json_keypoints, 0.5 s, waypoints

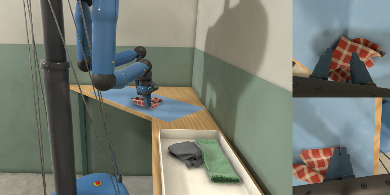R 342 -31 826, 16 12 -98, -92 -34 -19, 2. L 364 104 874, 5 -3 -100, 87 -50 6, 39. Base. Camera -195 -1195 1241, 40 87 -28, 91 -41 2
{"right": {"points": [323.3, -45.4, 944.1, 352.5, -27.7, 828.5, 332.0, -35.2, 824.3]}, "left": {"points": [357.7, 108.2, 994.1, 389.5, 89.4, 876.2, 338.3, 118.7, 872.5]}, "base": [0.0, 0.0, 0.000]}

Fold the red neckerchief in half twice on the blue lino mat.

{"right": {"points": [323.2, -45.2, 944.1, 351.4, -27.9, 828.3, 333.0, -34.7, 824.5]}, "left": {"points": [359.6, 123.2, 943.8, 385.5, 96.8, 826.9, 350.5, 132.3, 821.9]}}
